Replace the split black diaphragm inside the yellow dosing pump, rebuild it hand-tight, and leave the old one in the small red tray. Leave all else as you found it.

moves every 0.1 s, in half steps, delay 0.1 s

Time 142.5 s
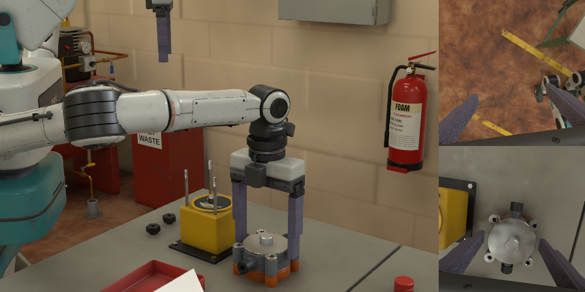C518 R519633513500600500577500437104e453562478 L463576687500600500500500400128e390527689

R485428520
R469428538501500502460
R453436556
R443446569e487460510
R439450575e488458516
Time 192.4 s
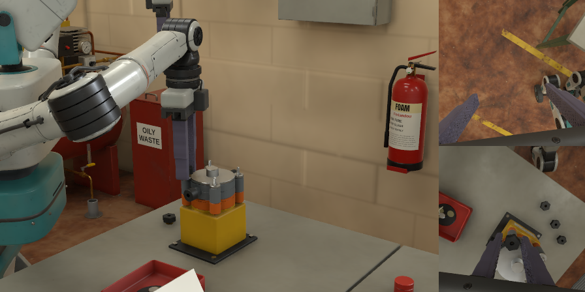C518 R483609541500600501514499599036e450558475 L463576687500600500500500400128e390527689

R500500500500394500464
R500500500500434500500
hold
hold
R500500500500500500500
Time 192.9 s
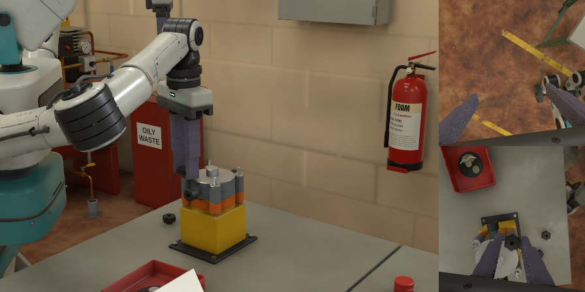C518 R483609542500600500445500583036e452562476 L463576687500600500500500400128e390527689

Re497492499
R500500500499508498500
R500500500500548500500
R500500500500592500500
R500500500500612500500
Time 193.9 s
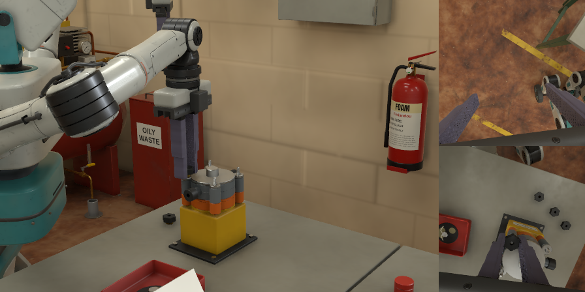C518 R483609542500600500560500580026e450556475 L463576687500600500500500400128e390527689

R500500500500614500500
R500500500500614500500
R500500500501616502500e489476505
R500500500501616502500
R500500500500614500500
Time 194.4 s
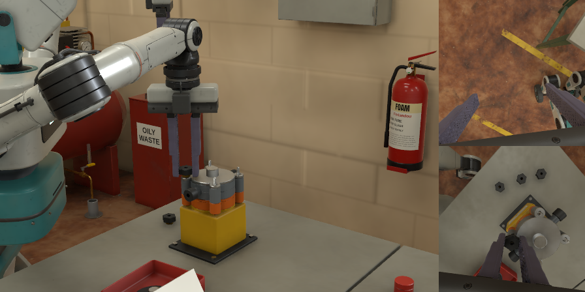C518 R483609541500600500599500483026e447550476 L463576687500600500500500400128e390527689

R500500500500614500500
R500500500500614500500e487474506
R500500500500614500500
R500500500500614500500
R502500499500614500500e486474508
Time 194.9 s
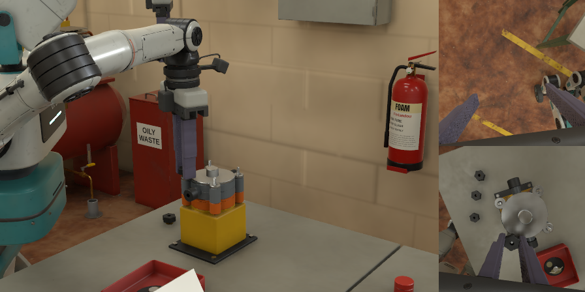C518 R482609542500600500531500405026e444544477 L463576687500600500500500400128e390527689

R502500499500614500500
R502500499500616500500
R502500499500616500500e483472512
R502500499500614500500
R502500499500614500500
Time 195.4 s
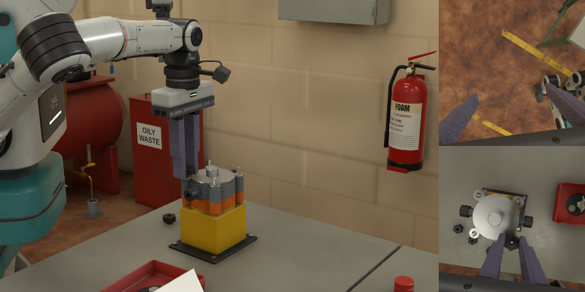C518 R482609542500600500430500429026e440536480 L463576687500600500500500400128e390527689

R502500499500606500510
R502500499500566500500
hold
R500500500500504500500
hold
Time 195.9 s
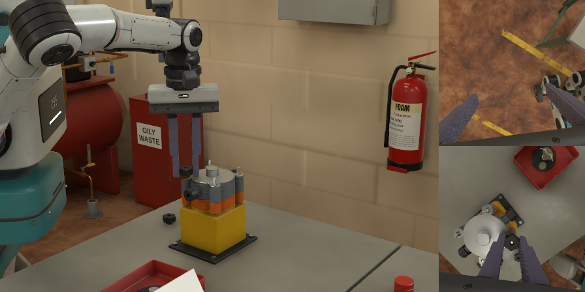C518 R483609542500600500400500494026e437532483 L463576687500600500500500400128e390527689

R500500500
hold
hold
R500500500500450500500e505508496
R500500500500402500500
R500502500500386500500
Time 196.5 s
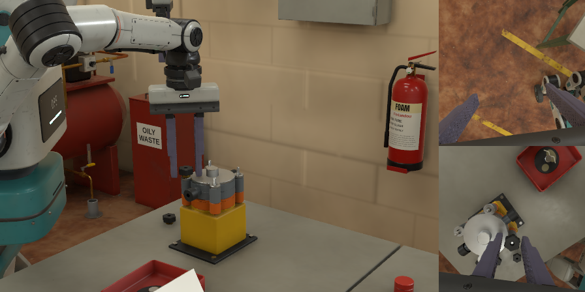C518 R483609542500600500402500479036e437532482 L463576687500600500500500400128e390527689

R500502500500386500500
R500500500500386500500
R500500500500386500500e513522490
R500500500500386500500
R500500500500386500500
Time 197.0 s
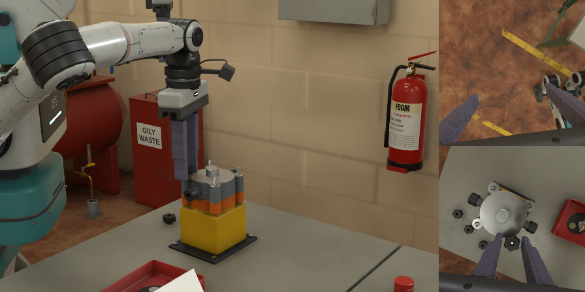C518 R483609542500600500473500404036e442540479 L463576687500600500500500400128e390527689

R500500500500386500500
R500500500500386500500e510522493
R500500500500386500500
R500500500500386500500
R500500500500386500500e509520496
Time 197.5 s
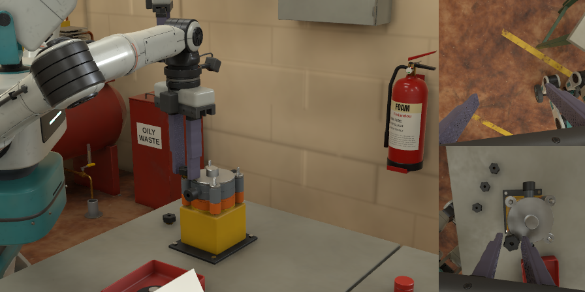C518 R483609542500600500573500431036e445547477 L463576687500600500500500400128e390527689

R500500500500386500500
R498500501501386502500
R500502500500386500500e510520498
R500502500500386500500
R500500500500386500500
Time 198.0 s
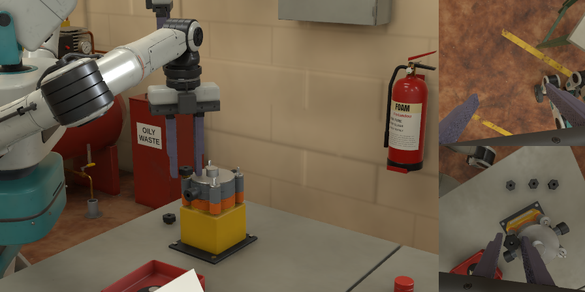C518 R483609542500600500595500532036e448553476 L463576687500600500500500400128e390527689

R500500500500386500500e507514501
R500500500500386500500
R500500500500384500500
R500500500500384500500
R500500500500386500500e507516501
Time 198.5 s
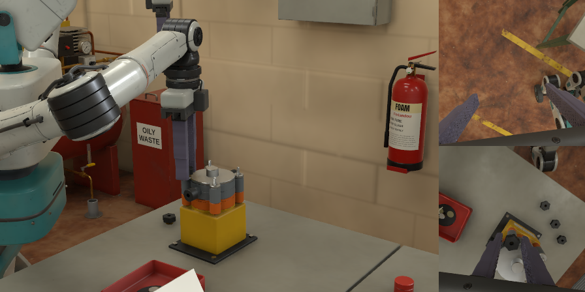C518 R483609542500600500515500599036e451558475 L463576687500600500500500400128e390527689

R500500500500394500464
R500500500500434500500
hold
hold
R500500500497500499500
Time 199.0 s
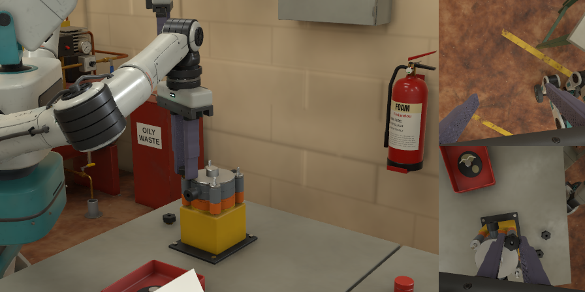C518 R483609542500600501445499583026e452562476 L463576687500600500500500400128e390527689

hold
R500500500500508500500
R500500500500548500500
R500500500500590500500e493482499
R500500500500610500500
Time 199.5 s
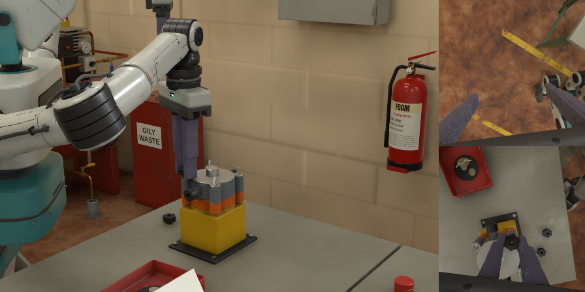C518 R483609542500600500458500591026e452561476 L463576687500600500500500400128e390527689

R500500500500614500500
R500502500500614500500e491480500
R500502500500614500500
R500502500500614500500
R500502500500614500500
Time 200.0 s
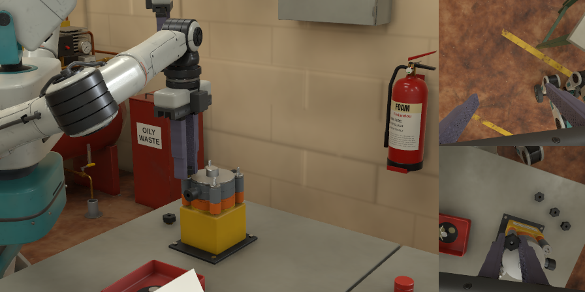C518 R483609542500600500560500580026e449556475 L463576687500600500500500400128e390527689

R500502500500614500500e491478504
R500502500501612502500
R500502500501612502500
R500502500501614502500e491478504
R500502500501614502500
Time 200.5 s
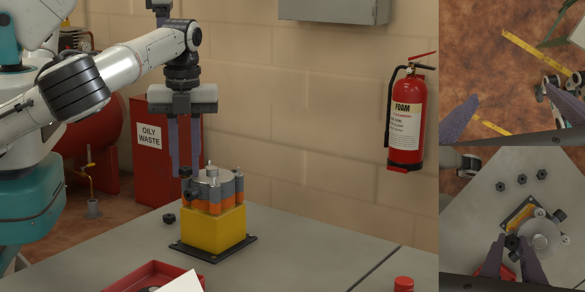C518 R483609541500600500599500485026e447551476 L463576687500600500500500400128e390527689

R500502500501614502500
R500502500501614502500e488476508
R500502500501614502500
R500502500500614500500
R502502499500614500500
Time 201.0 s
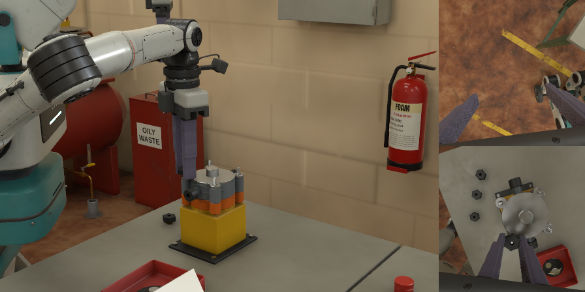C518 R482609542500600500533500406026e444544477 L463576687500600500500500400128e390527689

R502502499500614500500e486474508
R502502499500614500500
R502502499500614500500
R502502499500610500500e484472514
R502502499500590500500
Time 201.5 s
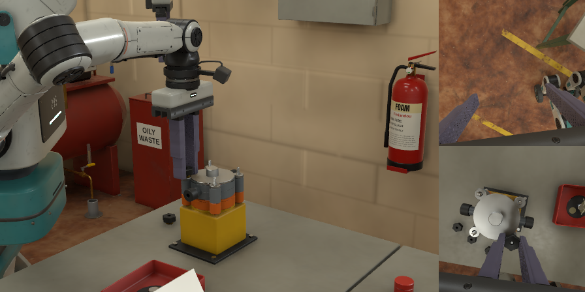C518 R482609542500600500432500426026e440537480 L463576687500600500500500400128e390527689

R502502499500564500500
R502502499500536500500
hold
hold
R500500500500500500500
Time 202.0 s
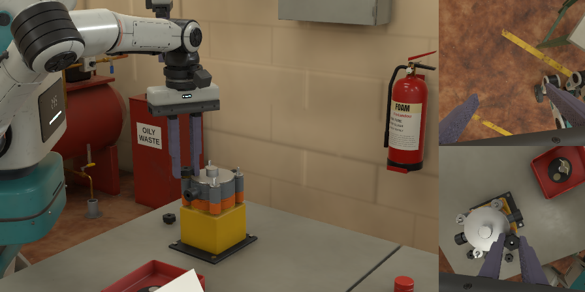C518 R482609542500600500406500467026e438534482 L463576687500600500500500400128e390527689

hold
hold
hold
R500500500500500500516
hold
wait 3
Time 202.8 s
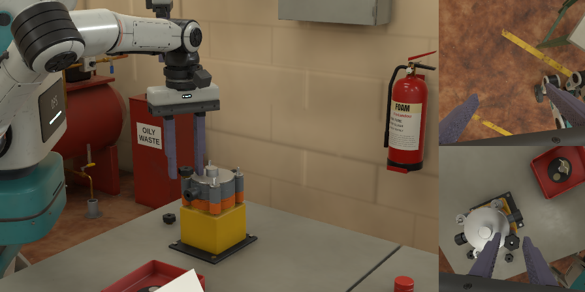C518 R482609542500600500405500467042e438534482 L463576687500600500500500400128e390527689

hold
R500486500500502500500
R502472499
R501456502500492500500
R502450505500482500500
R509466520500464500500
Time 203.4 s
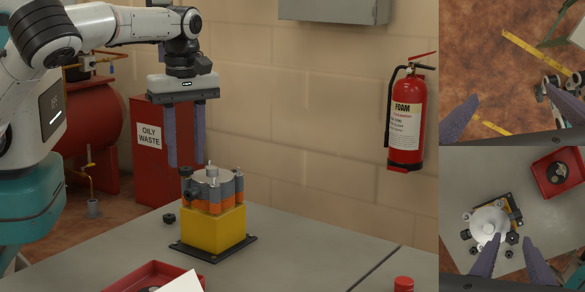C518 R483602542500600500407500464042e437532482 L463576687500600500500500400128e390527689

R516490537500446500500
R529510560498428501500
R537520578500416500500
R540524585500410500500
R540524585500408500500e546532578
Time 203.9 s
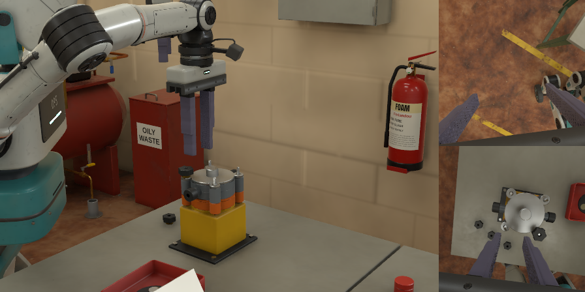C518 R490602557499600500446500416042e446536493 L463576687500600500500500400128e390527689

R538530581502406499500e540534576
R535538574502404499500
R529550561501402497500
R524562549501402497500
R516578532502404499500
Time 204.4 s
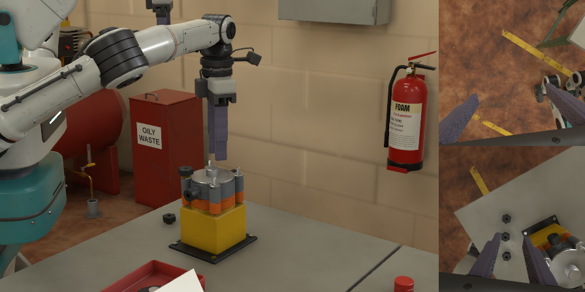C518 R499613577499600499534499406042e457547513 L463576687500600500500500400128e390527689

R511590519502404499500
R504594509502408499500
R502588504502416499500
R502564499502438499500
R499540498502462499500
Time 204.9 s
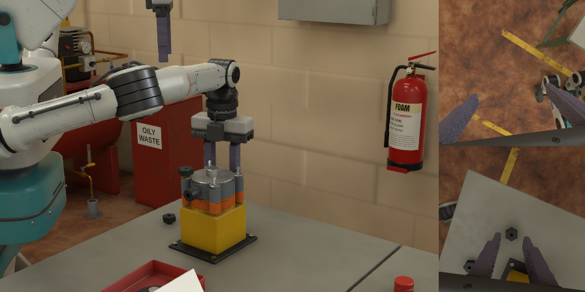C518 R501636581500600500593500463042e463562516 L463576687500600500500500400128e390527689

R500518500500482500500
R500506500500494500500
hold
hold
R500510500500504500500
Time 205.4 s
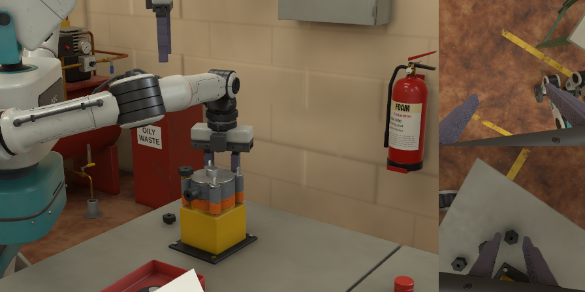C518 R501640580500600500597500475042e464566515 L463576687500600500500500400128e390527689

R498522501500506500500
R498528501500508500500
R500524500500508500500e502506504
R501516502e500500504
hold
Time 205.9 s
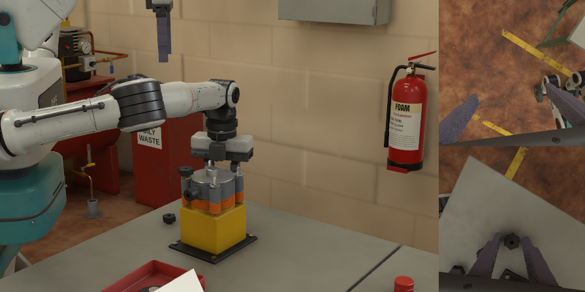C518 R500646580500600500595500469042e465567515 L463576687500600500500500400128e390527689

hold
R500500500500500500460
R500500500500500500460
R500500500500500500460
hold
R499500498500500500471
hold
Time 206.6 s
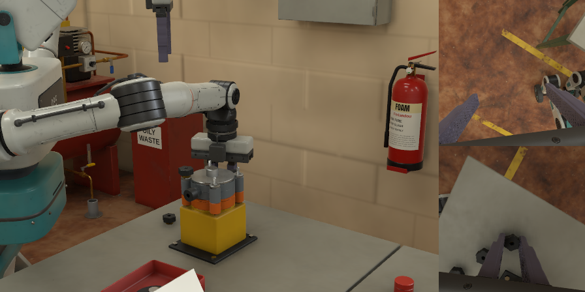C518 R500646581500600500595500469026e465567516 L463576687500600500500500400128e390527689

R500500500
hold
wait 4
R500484500500496500500
R500464500500484500500
R500434500500454500500
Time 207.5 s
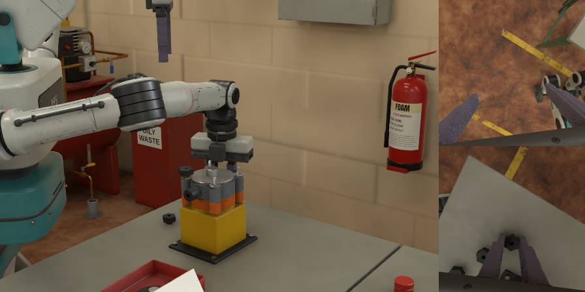C518 R500645581500600500596500470026e464567515 L463576687500600500500500400128e390527689

R501412497500424500500
R502402486500406500500
R505404472500400500500
R509418457500400500500
R511436445498400501500
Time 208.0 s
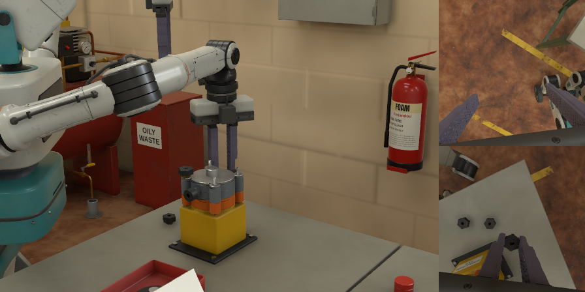C518 R501622578500600501592500539026e462559513 L463576687500600500500500400128e390527689

R514448428498400501500
R516454414500398500500
R518458407500400500500
R519464409498404501500e484492448
R517472425497418499500
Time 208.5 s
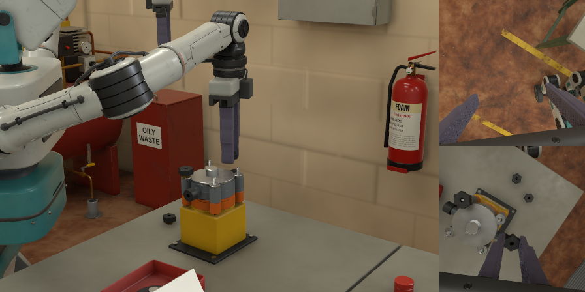C518 R505607557500600501521499598026e460557499 L463576687500600500500500400128e390527689

R511482445499436498500
R506500469498460501500
R503514488498480501500
R502512499
hold
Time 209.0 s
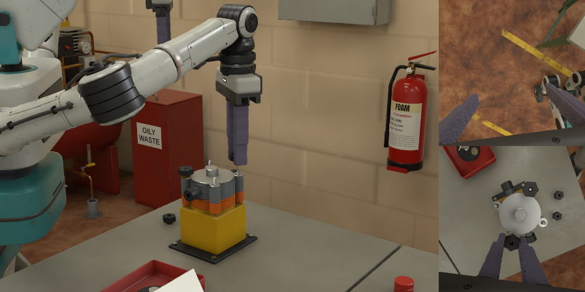C518 R508604544500600500470500595026e458557492 L463576687500600500500500400128e390527689

hold
R500500500
hold
R500504500
R500508500
R500510500
R500510500
